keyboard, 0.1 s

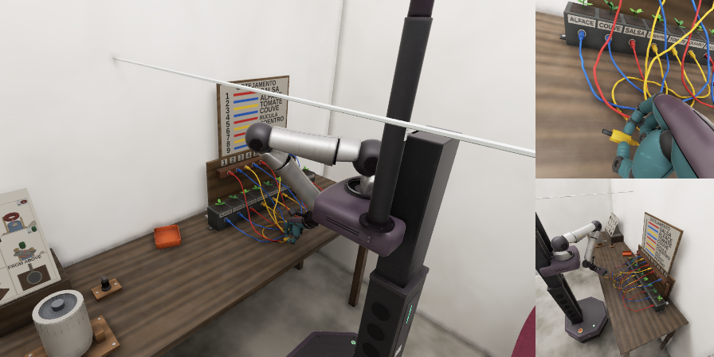R 103 778 1062, -32 94 -12, -31 2 95, 2, tips 18 34 106, 18 58 108, 7 46 61, -10 44 55, -22 42 50. Base. Camera 834, 1 43 90, 100 -3 0

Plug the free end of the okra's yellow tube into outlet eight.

> d16 r1 w17 e2 x2
